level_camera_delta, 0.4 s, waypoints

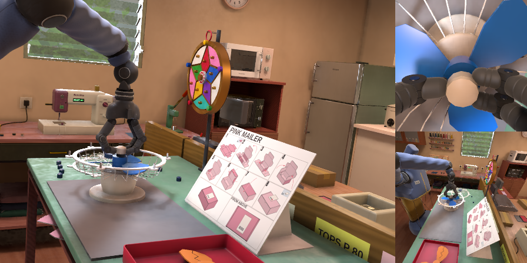R -221 326 1386, 0 100 0, 83 0 56, 24, tips 0 -25 158, 15 21 160, -15 22 160. Base. Camera 1333, 2 16 99, 99 -10 0

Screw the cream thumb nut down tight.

R500499500500539500501t500498500i500502500m500502500 B499501500
